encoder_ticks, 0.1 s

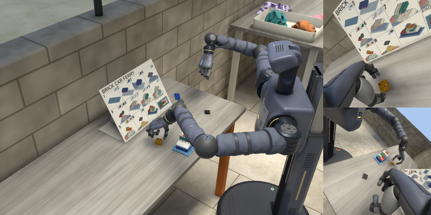R joints 103 95 -85 104 128 -92 -64, 358 -420 163, -1 0 -100, 18 98 0, 15, tips 17 26 106, 17 67 108, 7 44 74, -10 40 66, -22 39 59. L joints 92 19 -97 90 58 -66 68, 605 -12 49, 0 0 -100, -98 22 0, 47, tips 15 -16 124, 23 -78 125, 6 -78 125, -10 -40 66, -21 -39 60. Torso joints 506. Base. Camera 472 1349 1177, 7 -82 -57, -100 -9 0
3217,3131,1076,3235,3503,996,1319,15,17,26,106,17,67,108,7,44,74,-10,40,66,-22,39,59,3099,2261,943,3076,2709,1293,2822,47,15,-16,124,23,-78,125,6,-78,125,-10,-40,66,-21,-39,60,506,0,0,2048

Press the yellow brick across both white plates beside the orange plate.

3215,3133,1074,3236,3502,1000,1316,14,17,26,106,17,68,108,7,44,74,-10,40,66,-21,40,60,3081,2258,922,3074,2684,1314,2842,48,15,-16,124,23,-79,125,6,-78,125,-10,-41,66,-21,-39,60,509,0,0,2048
